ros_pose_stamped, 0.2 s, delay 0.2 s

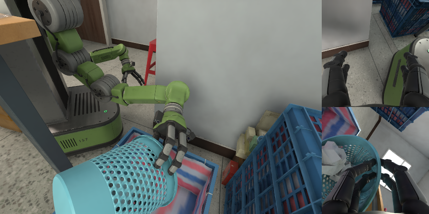R 267 -704 539, -53 -84 -12, 45 -39 80, 0, tips 19 -4 145, 18 8 146, -18 7 146, -18 -5 145. L 357 37 304, 14 -68 -72, -92 -36 16, 126, tips 18 74 147, 18 -74 147, -18 -74 147, -18 74 147. Camera 187 -857 856, 31 71 -64, 93 -36 5
right_pose: {position: {x: 0.2672, y: -0.7041, z: 0.5394}, orientation: {x: 0.748, y: 0.025, z: -0.371, w: 0.550}}
right_gripper: {position: 0.0000}
right_thumb: {thumb_x: 0.0186, thumb_y: -0.0035, thumb_z: 0.1454}
right_index: {index_x: 0.0184, index_y: 0.0085, index_z: 0.1462}
right_middle: {middle_x: -0.0184, middle_y: 0.0068, middle_z: 0.1455}
right_ring: {ring_x: -0.0184, ring_y: -0.0052, ring_z: 0.1451}
left_pose: {position: {x: 0.3565, y: 0.0371, z: 0.3036}, orientation: {x: 0.783, y: -0.497, z: 0.260, w: 0.270}}
left_gripper: {position: 0.1261}
left_thumb: {thumb_x: 0.0184, thumb_y: 0.0740, thumb_z: 0.1466}
left_index: {index_x: 0.0184, index_y: -0.0741, index_z: 0.1465}
left_middle: {middle_x: -0.0184, middle_y: -0.0741, middle_z: 0.1465}
left_ring: {ring_x: -0.0184, ring_y: 0.0741, ring_z: 0.1465}

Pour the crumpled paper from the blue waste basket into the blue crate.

right_pose: {position: {x: 0.2931, y: -0.6964, z: 0.5145}, orientation: {x: 0.677, y: 0.137, z: -0.516, w: 0.507}}
right_thumb: {thumb_x: 0.0186, thumb_y: 0.0255, thumb_z: 0.1264}
right_index: {index_x: 0.0174, index_y: -0.0336, index_z: 0.1142}
right_middle: {middle_x: -0.0184, middle_y: -0.0337, middle_z: 0.1135}
right_ring: {ring_x: -0.0184, ring_y: 0.0330, ring_z: 0.1149}
left_pose: {position: {x: 0.3565, y: 0.0372, z: 0.3035}, orientation: {x: 0.782, y: -0.497, z: 0.261, w: 0.271}}
